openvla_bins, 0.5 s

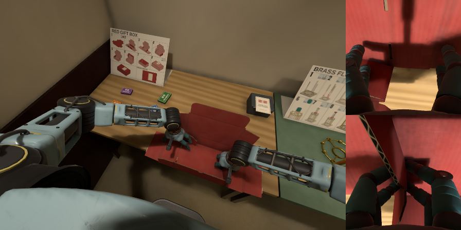R 240 234 686, 5 48 88, -95 -26 19, 0, tips 20 -5 129, 19 9 129, -19 5 128, -19 -11 130. L 21 133 742, 11 54 84, -94 -22 27, 112, tips 19 66 131, 19 -67 131, -19 -65 131, -19 66 131. Base. Head 20 54. Camera 1473, 0 -58 -81

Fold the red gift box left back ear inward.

128 128 128 128 128 128 0 128 128 128 128 128 128 128 128 128 128 128 128 128 128 128 128 128 128 255 128 128 128 128 128 128 128 127 128 128 128 128 128 128 128 128 128
